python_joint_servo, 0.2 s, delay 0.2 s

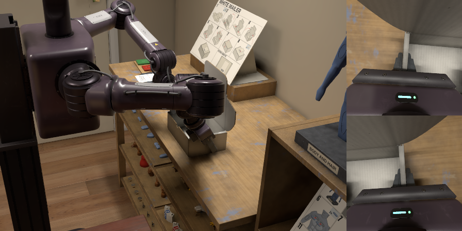R joints 94 32 -110 112 -65 -33 167, 507 -97 21, 51 -1 -86, -1 -100 0, 9. L joints 97 32 -114 112 -62 -33 165, 515 103 24, 53 0 -85, -1 -100 -1, 10. Torso joints 613. Base. Camera -91 -1219 829, 33 82 -48, 93 -37 1
right.servo_j([1.645, 0.558, -1.927, 1.947, -1.137, -0.577, 2.910])
right.gripper.move(0.009)
left.servo_j([1.693, 0.564, -1.986, 1.952, -1.074, -0.573, 2.875])
left.gripper.move(0.010)
torso.move(0.613)
base.move(0.000, 0.000, 0.000)

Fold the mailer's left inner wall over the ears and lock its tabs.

right.servo_j([1.624, 0.555, -1.949, 1.939, -1.107, -0.626, 2.905])
right.gripper.move(0.024)
left.servo_j([1.643, 0.572, -1.984, 1.928, -1.032, -0.606, 2.820])
left.gripper.move(0.020)
torso.move(0.611)
